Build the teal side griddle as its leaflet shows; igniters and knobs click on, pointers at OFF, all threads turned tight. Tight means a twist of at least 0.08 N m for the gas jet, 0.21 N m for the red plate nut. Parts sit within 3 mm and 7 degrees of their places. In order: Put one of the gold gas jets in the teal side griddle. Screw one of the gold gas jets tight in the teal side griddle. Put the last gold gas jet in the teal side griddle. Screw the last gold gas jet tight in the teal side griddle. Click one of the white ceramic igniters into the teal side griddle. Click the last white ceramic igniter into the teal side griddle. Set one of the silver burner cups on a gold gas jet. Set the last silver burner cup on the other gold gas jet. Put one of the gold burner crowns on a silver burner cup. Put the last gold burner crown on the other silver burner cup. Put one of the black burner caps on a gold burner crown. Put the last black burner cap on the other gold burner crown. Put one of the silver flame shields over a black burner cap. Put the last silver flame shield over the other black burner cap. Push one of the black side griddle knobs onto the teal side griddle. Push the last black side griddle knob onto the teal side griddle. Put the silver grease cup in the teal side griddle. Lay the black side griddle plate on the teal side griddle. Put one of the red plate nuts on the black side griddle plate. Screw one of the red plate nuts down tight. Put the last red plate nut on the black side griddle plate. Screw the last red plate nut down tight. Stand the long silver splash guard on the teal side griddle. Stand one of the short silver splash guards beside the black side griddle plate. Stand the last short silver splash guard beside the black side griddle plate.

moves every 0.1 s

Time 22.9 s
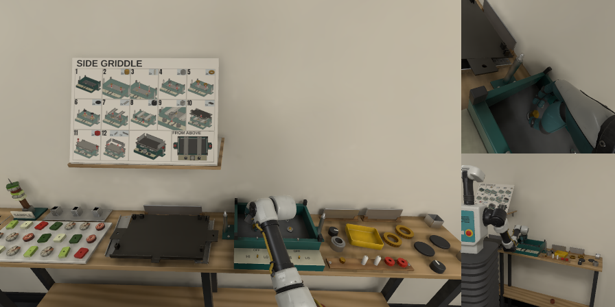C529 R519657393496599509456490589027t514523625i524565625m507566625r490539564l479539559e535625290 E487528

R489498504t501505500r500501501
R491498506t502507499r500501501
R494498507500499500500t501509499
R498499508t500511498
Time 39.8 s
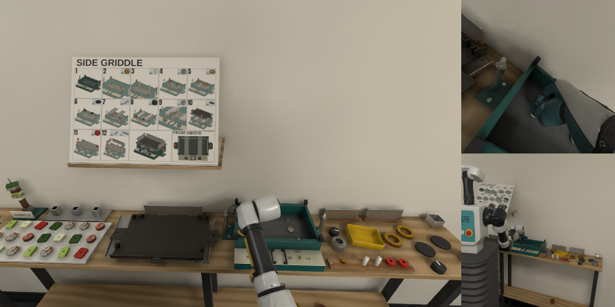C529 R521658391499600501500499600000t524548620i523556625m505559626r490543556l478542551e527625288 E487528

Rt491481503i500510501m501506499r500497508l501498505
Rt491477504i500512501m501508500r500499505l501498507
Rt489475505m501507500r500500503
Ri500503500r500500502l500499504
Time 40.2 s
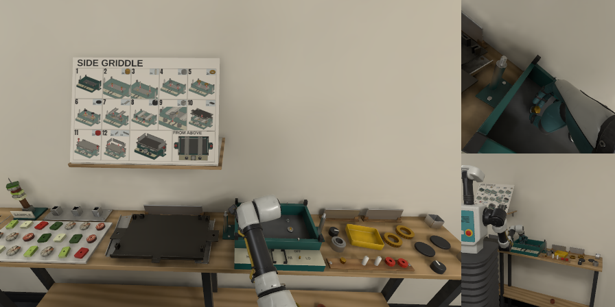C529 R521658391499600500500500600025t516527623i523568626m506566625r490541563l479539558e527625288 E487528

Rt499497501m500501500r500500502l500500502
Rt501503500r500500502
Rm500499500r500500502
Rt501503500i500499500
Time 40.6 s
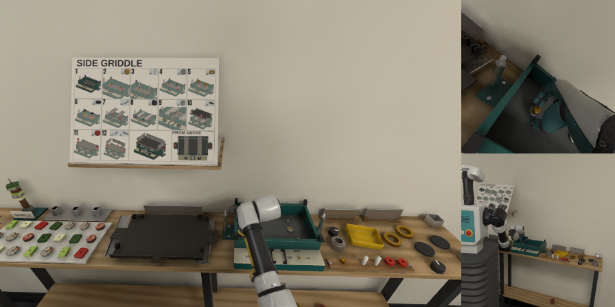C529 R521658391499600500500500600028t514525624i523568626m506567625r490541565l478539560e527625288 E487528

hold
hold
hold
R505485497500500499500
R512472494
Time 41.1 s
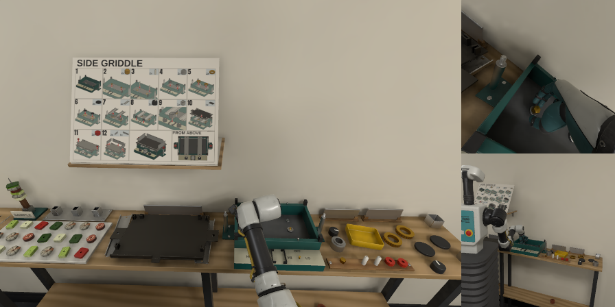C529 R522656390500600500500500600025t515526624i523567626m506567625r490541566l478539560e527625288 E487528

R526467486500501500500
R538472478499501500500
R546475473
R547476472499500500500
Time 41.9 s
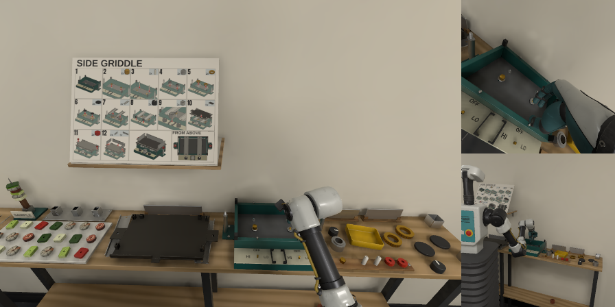C529 R554637373500600499496501600025t515526624i523567626m506567625r490541566l478539560e564627280 E487528

R538485478500484500500
R533491481501482500500
R534499484501482500500
R538507486500484501500
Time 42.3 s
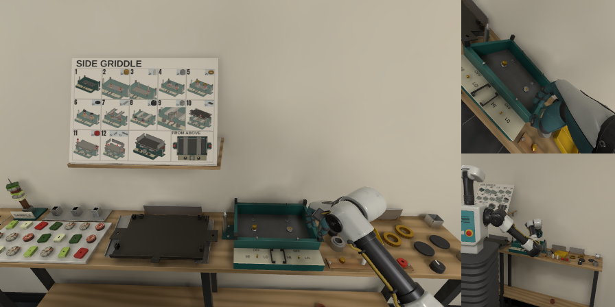C529 R569633365501600500473500596025t515526624i523567626m506567625r490541566l478539560e596611269 E487528

R544514487500486501500
R548519488500489501500
R545527490500491500500
R539536492500493500500
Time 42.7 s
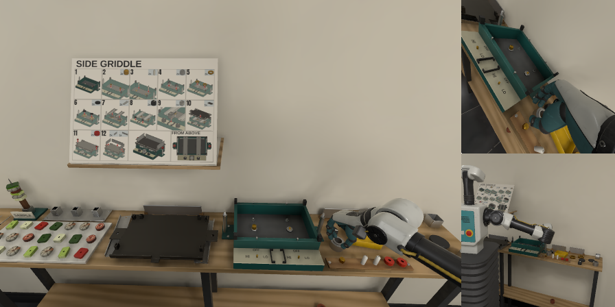C529 R586642360501600499457501590025t515526624i523567626m506567625r490541566l478539560e615582262 E487528

R526540494501496500500
R514536496501498500500
R504525498
R500512499
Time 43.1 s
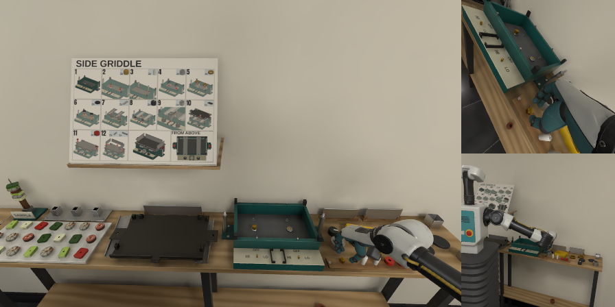C529 R594656359500600500454500589025t515526624i523567626m506567625r490541566l478539560e612592259 E487528

hold
R499499500
hold
hold
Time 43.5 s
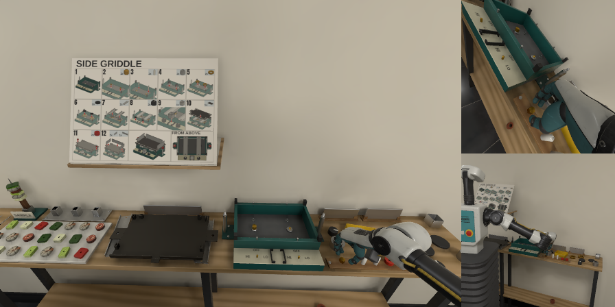C529 R594657359500600500454500589025t515526624i523567626m506567625r490541566l478539560e611594259 E487528

hold
R499504500
R499510500t500504500i500493499m500495500
R498513500
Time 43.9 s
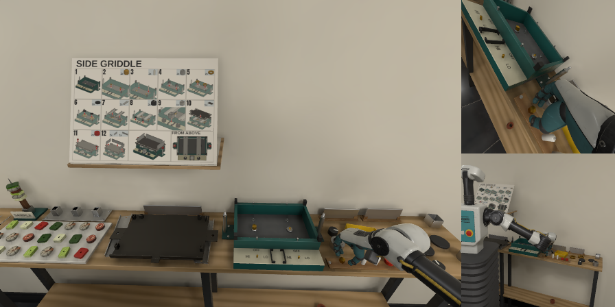C529 R594660359500600500454500589023t515527624i524565626m506565625r490541566l478539560e610597259 E487528

R498510500t500504500i500494500m500495500
R499506500t500504500m500495500
Rt500504500i500502500m500495500
Rt500499500m500498500
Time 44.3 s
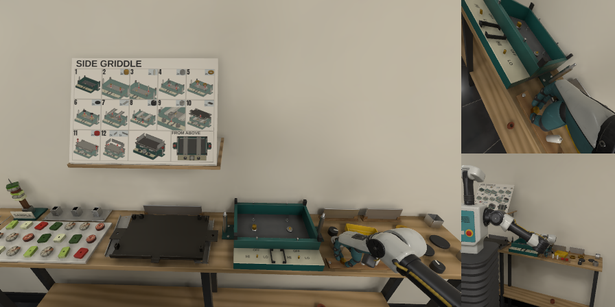C529 R594663359500600500454500589013t515532624i524560626m507560626r490541566l478539560e608601259 E487528

Rt500503499i500497499m500499499r500500499
Rt500508498i499493499m500497498r500500497l501500498
Rt501512497i499492499m499496498
Rt501509497i499495499r500500497l501500497
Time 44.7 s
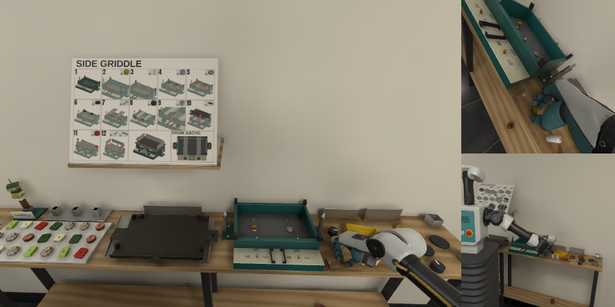C529 R594663359500600500454500589011t515533624i523558625m506559625r490541564l479539558e608601259 E487528

R499490500t501506499i500497499m500497499r500500497
R499475500500499500500r500500497l500500498
R495459503500498500500r500500497l500500498
R489449507499496500500t500506498l500500498
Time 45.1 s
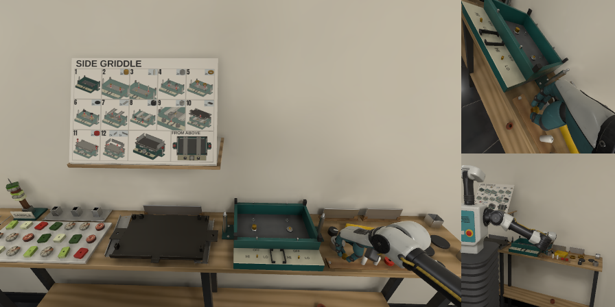C529 R593655359500600500453500588011t515533624i524558625m506559625r490540560l479539555e612593260 E487528

R482451513499494500500r500501497l500501498
R475463519500491500500
R470475524500488500500l500501498
R464485529500486500500
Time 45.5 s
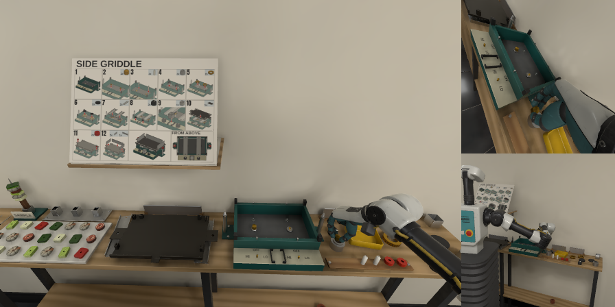C529 R585640367501600500443500582011t515533624i524558625m506559625r490541558l478541553e607597268 E487528

R458492534500484500500r500501499l500501498
R454503536499483500500
R454511536500482500500
R456520534500483500500t501508497i499496498m500496498r499501499
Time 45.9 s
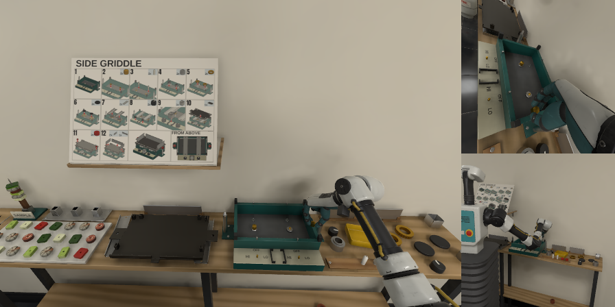C529 R569640380500600499426501567011t515533624i524558625m506559625r490542557l478542551e581611289 E487528

R460525531500484499500t501509497i499495498
R470528521500489499500
R483528510501494499500
R495520502501498500500
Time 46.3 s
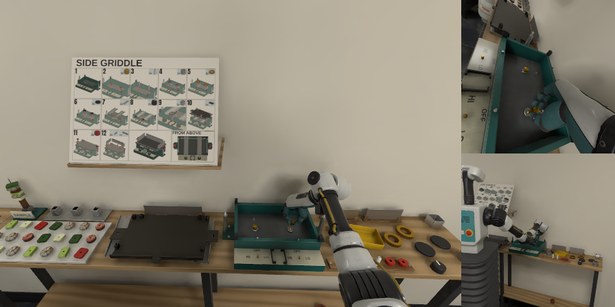C529 R557652390501600499416501554010t515533624i524558625m507559625r490543556l478542551e564609301 E487528

R499509499t501507498
Rt501505499i499497499m499498499
hold
R499498499m500498499
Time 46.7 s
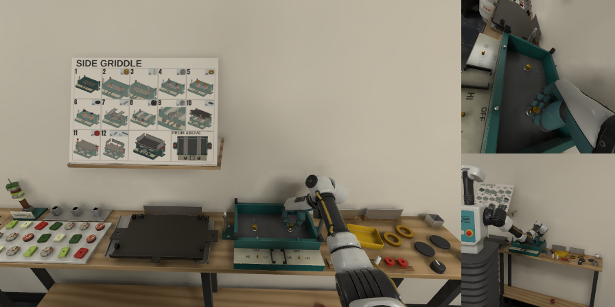C529 R556654390500600499415501553011t515533624i524558625m506559625r490543556l478542551e563609302 E487528

Rt501507498i499496499m500497499
hold
hold
hold
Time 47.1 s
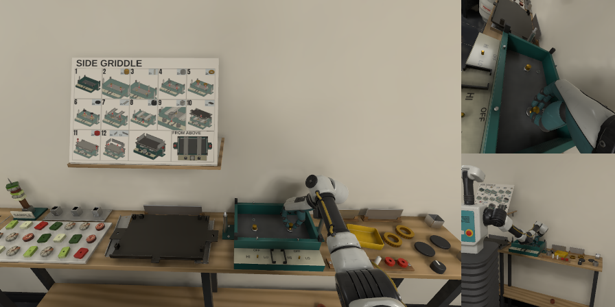C529 R556655390500600499416501553010t516533624i524558625m506559625r490543556l478542551e563609302 E487528

hold
hold
R500497498
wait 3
R499499499
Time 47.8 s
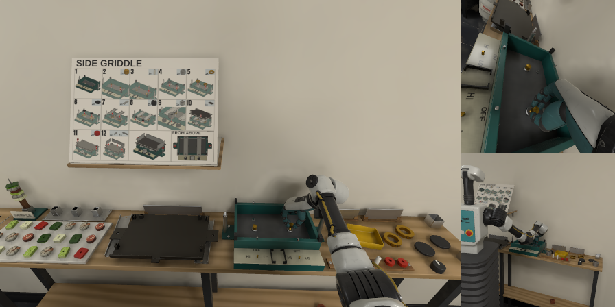C529 R557654390500600499416501554010t516533624i524558625m506559625r490543556l478542551e563609302 E487528

R498500499498499499500t500506498
R497501500497499498500
R497501500
R499503499
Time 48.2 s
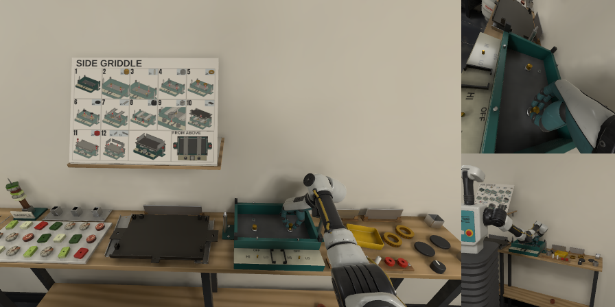C529 R556655390502600496415504553010t515533624i524558625m506559625r490543556l478542551e561607304 E487528

R500504498
R499504498
R499503498
R499502499t500508498i499495498
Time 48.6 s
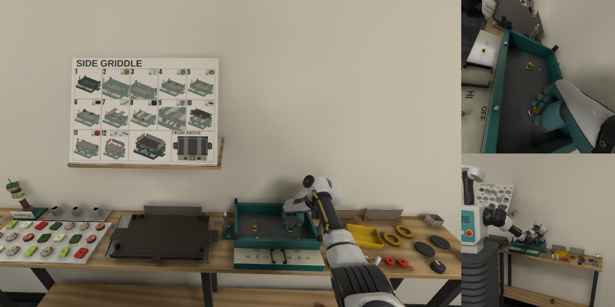C529 R556657390502600497415503553010t515533624i524558625m506558624r490543556l478542551e561607304 E487528

R499498499t500509498
Ri499495498
Rt500510497
hold
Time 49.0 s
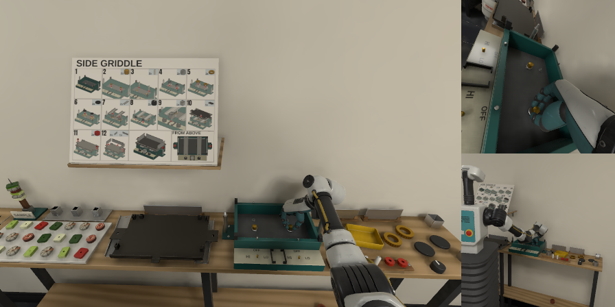C529 R556657390502600497415504553010t515533624i524557625m506558625r490543556l478542551e561607304 E487528

hold
hold
R499499499500518499500i499494498m500497499
R499499499501535498500
R499498498501546498500
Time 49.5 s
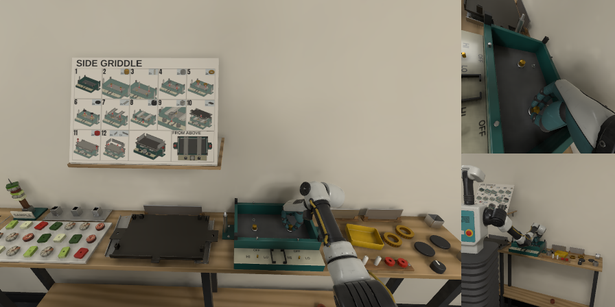C529 R556657390503600496434505575009t514533624i524557625m506558625r490543556l478542551e562613299 E487528

R499498499502551498500
R499498499502547498500t501506499i499496499m500497499
R499498499502529499500t501501500i500499500m500499500
Rt501498500i500502500m500501500
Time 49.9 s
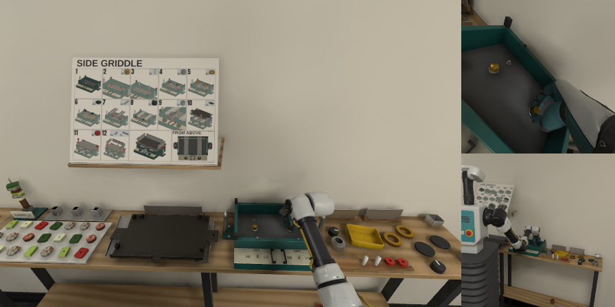C529 R556657390502600497481504598011t513532624i524557625m506559625r490543556l478542551e557622290 E487528

Rt501496500i500504500m500503500
Rt501496500i500504500m500504500
Ri500503500m500503500
Rt501499500i500504500m500503500r500499504l500499501
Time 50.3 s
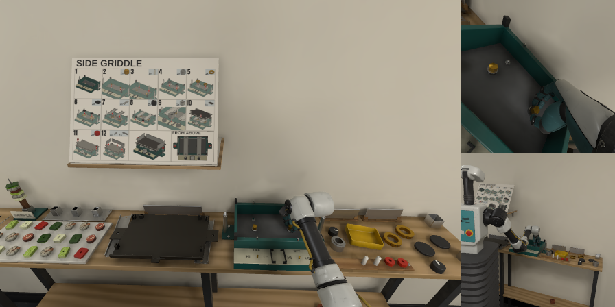C529 R556657390502600497481504598019t514528624i524562625m506563625r490543556l478542551e557623290 E487528

Rm500503500l501498505
R499497499502500500500i500503500r501497504l500499504
R500496502509500502500r500499505l500499502
R499496503513500504500r500499505l500500502
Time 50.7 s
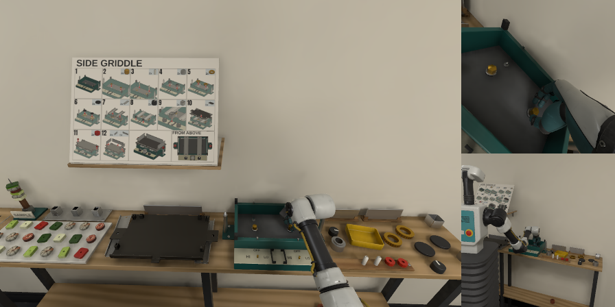C529 R556657391501600504481496598023t515528624i524565625m506566625r490540563l478540555e558624288 E487528

R496497503510499503500r500501503
R492498504t500501500r500500502
R490498506501499500500l501500502
R491499507500499500500t502505500
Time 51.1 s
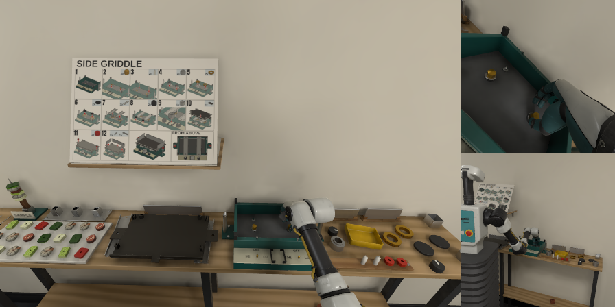C529 R554656394499599510480490597030t513521625i524566625m506566625r490540566l479540558e558625287 E487528

R494499509500498501500t502508499
R498499509t502511499l500500501
R502499509500498500500t500512498
R505498507t497511498
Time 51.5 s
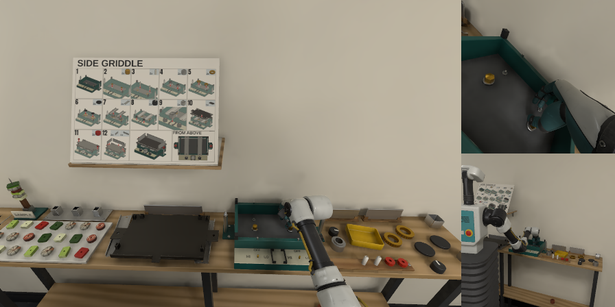C529 R553657397497600510477490597022t520529624i524566625m506566625r490540566l479540559e557623290 E487528

R507498505501498499500t495508498
R509498502t494504499
R509498498500498500500t494500500
R507498495t497497501
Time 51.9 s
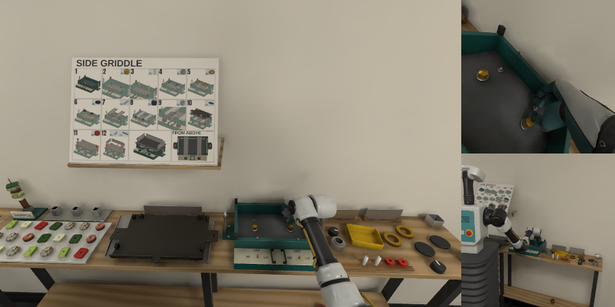C529 R556656397497599510475490596015t514535623i524566625m506566625r490540566l478540559e558622291 E487528

R505498493500498500500t498495501
R502499491t499494501
R499499490500498500500t500492502
R497499490t502492502
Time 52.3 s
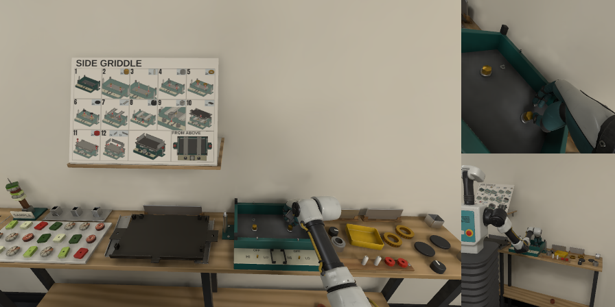C529 R557656395497599510473489596017t510534623i524566625m506566625r490540566l478540559e561623288 E487528

R494499491t504491502
R492499492499499500500t506491502
R489499495499498500500t507492501
R488499498500498500500t509496501
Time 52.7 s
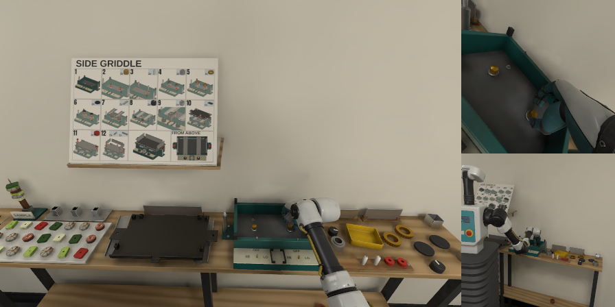C529 R555656393498600509471490595029t513522625i524566625m506566625r490540566l478540559e561624287 E487528

R489499502t508500500
R492498505501499500500t504504500
R495498507500498500500t501505500
R498498507t499505500
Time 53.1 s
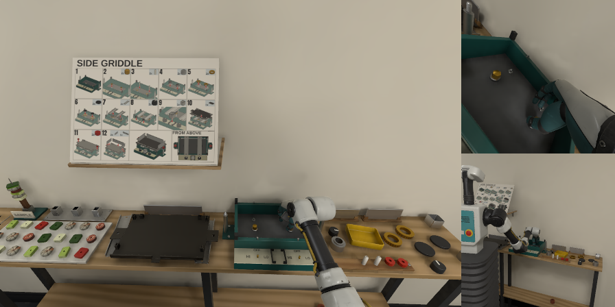C529 R552657395497600510469490595028t520523625i524566625m506566625r490540566l478540559e558623289 E487528

R501498507500499500500t498506499
R504498506500499500500t496505499
R507498504500498500500t494503499
R509498502t493502499
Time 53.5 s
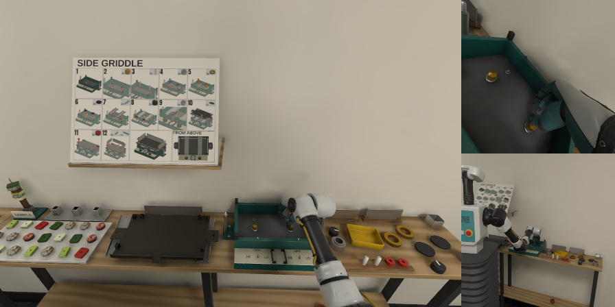C529 R554656397496599509468490594020t521531624i524566625m506566625r490540566l478540559e558621292 E487528

R510499499501498499500t491500500
R510499496t491497500
R508500492500498500500t493494501
R505500490t495492501
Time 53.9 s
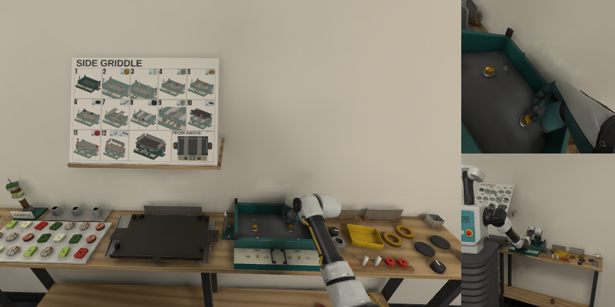C529 R557656396496599510466489593016t512534623i524566625m506566625r490540566l478540559e561621291 E487528

R501500489500498500500t498491502
R498499489t500491502
R495499490500498500500t503492502
R493498493t504496501
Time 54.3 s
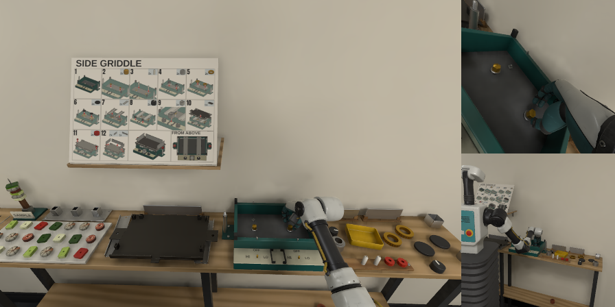C529 R556657393496599510463489592027t510524625i524566625m506566625r490540566l478540559e563622288 E487528

R491498496500498500500t505499500
R490499499t505502500
R490498501500499500500t505504499
R492498504500499500500t504506499
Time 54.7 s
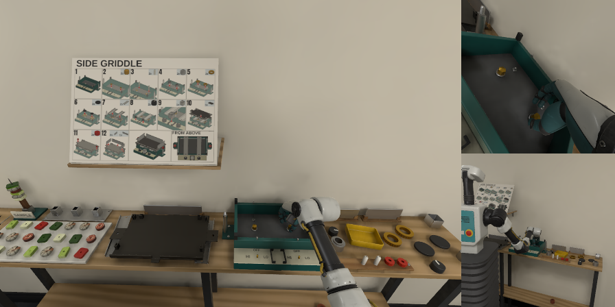C529 R553657393496599509462490592030t515520625i524566625m506566625r490540566l478540559e561623288 E487528

R494498506500498500500t503508499
R497497508t501509499
R500497508t499510499
R503497508501499500500t497509498
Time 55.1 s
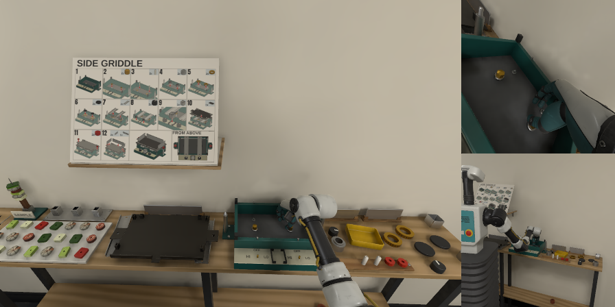C529 R552657396496599509460490591023t520528625i524566625m506566625r490540566l478540559e559621291 E487528

R506497506501498500500t496507499
R509498503500498499500t495504499
R510499500500498499500t495500500
R509499497t496497500
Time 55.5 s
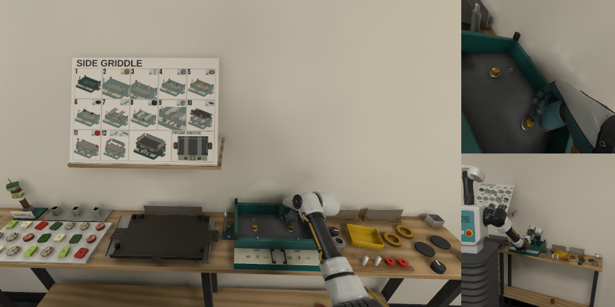C529 R555657397496599509458490590015t516536623i524566625m506566625r490540566l478540559e560619293 E487528

R507499494500499500500t496494501
R505499491500498500500t496492502
R502499490t498490502
R500499489500498500500t500488502
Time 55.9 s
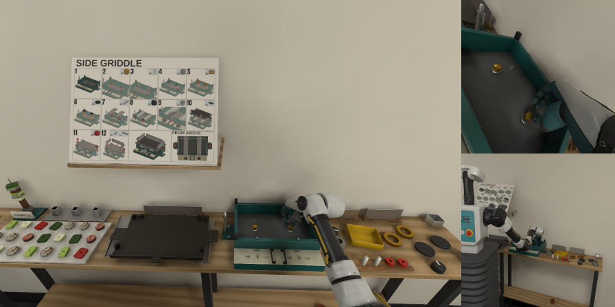C529 R556656395496599510456489589016t510534623i524566625m506566625r490540566l478540559e563620291 E487528

R496500489t502488503
R493499490500499500500t504488503
R490499493500499500500t506492502
R489499497500498500500t507498500
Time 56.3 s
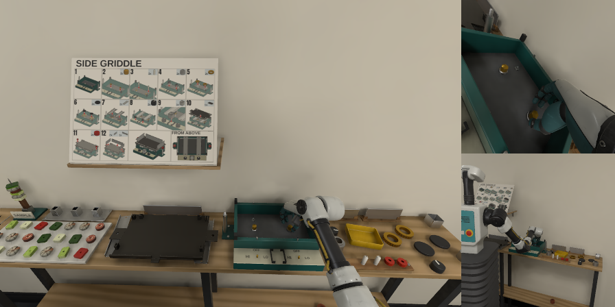C529 R554657392496599509454490588030t514520626i524566625m506566625r490540566l478540559e564622288 E487528

R491499501t505502500
R493498503500499500500t503504499
R494498505500499500500t501505499
R496498506500498500500t499506499
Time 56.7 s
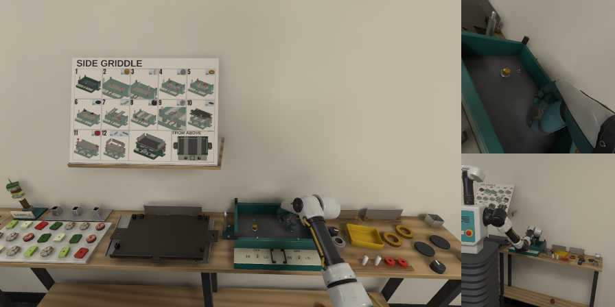C529 R552657394495599509453490587030t519521625i524566625m506566625r490540566l478540559e561621290 E487528

R499498507500498500500t498507499
R502497508t497509499
R505498507501499500500t495509499
R508498505501498500500t492508499
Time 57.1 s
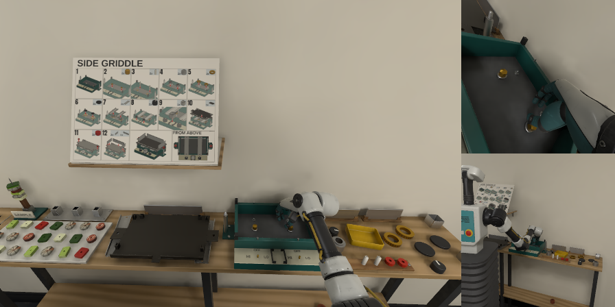C529 R552657397494599509451489587021t521530624i524566625m506566625r490540566l478540559e560619293 E487528

R510498501t491505499
R510498498500498499500t492500499
R509499494t494496500
R506499493t496493501
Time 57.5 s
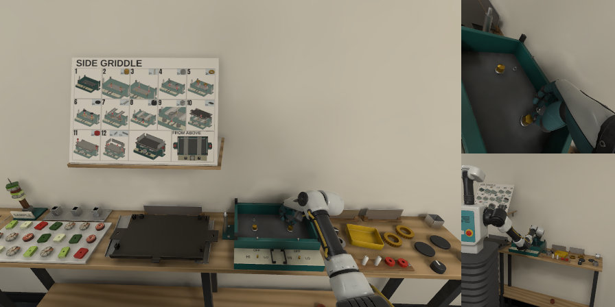C529 R556657396495599509449490585017t511534623i524566625m506566625r490540566l478540559e562618293 E487528

R503499494500499500500t498493501
Rt501493501
Rt502493502
Rt504495502
